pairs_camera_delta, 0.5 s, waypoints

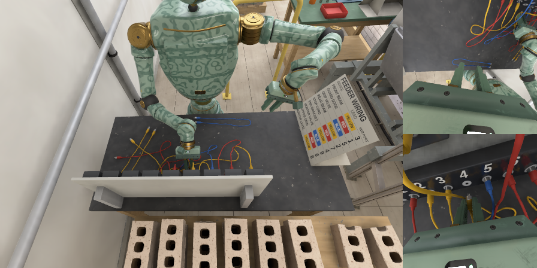R -57 179 934, 4 97 24, -100 3 7, 13. L 274 -107 803, -27 47 84, -96 -18 -20, 26. Base. Camera 969, -7 -51 -86

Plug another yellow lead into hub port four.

R: position x=+0 y=+18 z=-12 grip=-13 | L: position x=+0 y=+0 z=+0
